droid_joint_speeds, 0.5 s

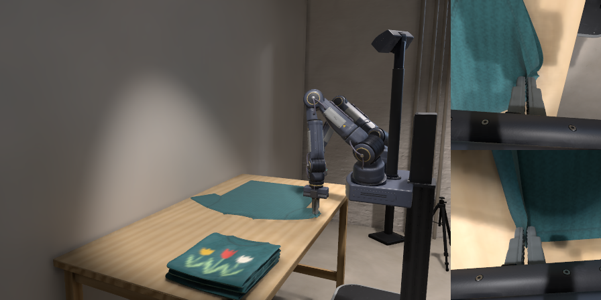R joints 19 49 10 113 -65 30 -42, 401 -241 18, -2 0 -100, 100 0 -2, 4. L joints -16 53 -44 137 -71 -15 -31, 278 267 27, 0 0 -100, -100 0 0, 2. Torso joints 584. Base. Camera -162 2023 604, 46 -87 -16, -88 -47 0

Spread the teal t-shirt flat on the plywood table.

[0.06, -0.02, 0.13, -0.10, 0.20, 0.21, -0.21, 0.98, -0.38, -0.11, -0.35, -0.07, -1.33, -0.18, 1.37, 0.98, 0.002, 0.000, 0.000, 0.000]
